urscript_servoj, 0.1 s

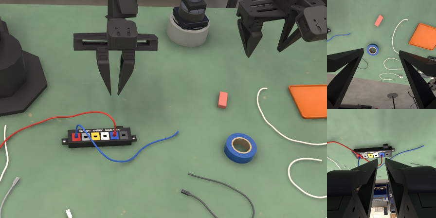R joints 73 -14 138 -34 59 104, 223 -267 889, 47 -10 -88, 22 98 1, 13. L joints 65 40 35 -3 105 64, 288 -5 995, 4 2 -100, 0 100 2, 66. Camera 808 -504 1528, -59 35 -73, 37 92 15
servoj([1.2745, -0.2503, 2.4042, -0.5896, 1.0263, 1.8169]) # right
rq_move(206) # right
servoj([1.1404, 0.6939, 0.6127, -0.0449, 1.8362, 1.1226]) # left
rq_move(0) # left

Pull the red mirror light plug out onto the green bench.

servoj([1.2792, -0.2070, 2.4380, -0.6667, 0.9835, 1.9106]) # right
